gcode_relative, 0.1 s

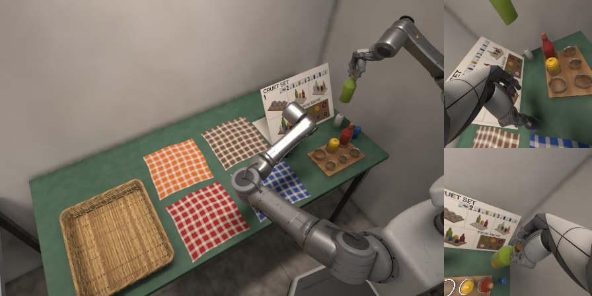R 720 -242 394, -3 1 -100, 96 -28 -3, 13, tips 16 33 134, 25 62 135, 6 63 135, -11 58 131. L 684 -9 163, 0 0 -100, -58 81 0, 61, tips 12 -12 134, 25 -89 135, 7 -89 135, -11 -90 131. Base. Camera -28 629 1165, 59 -21 -78, -36 -93 -1

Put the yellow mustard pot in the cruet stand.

T1 G91 G1 X-8.4 Y12.2 Z-3.6 A0.1 B0.0 C0.9 S0.6
T2 G91 G1 X1.7 Y8.2 Z-2.7 A0.0 B0.0 C-2.8 S61.0
